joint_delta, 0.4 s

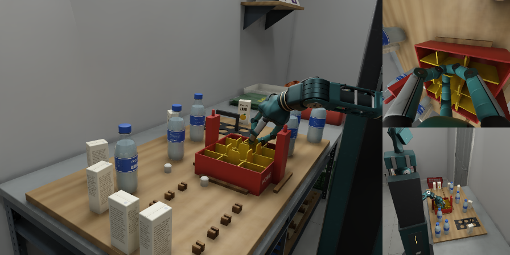R joints 63 -11 111 -55 -63 -99, 135 -363 104, -3 -47 -88, 61 69 -39, 0, tips 0 -6 151, 6 3 151, -9 5 152. Torso joints 800. Base. Camera 1001 -157 434, -85 -42 -32, -45 89 3

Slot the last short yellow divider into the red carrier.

R500500500500500499504t500496500i503502500m497502500
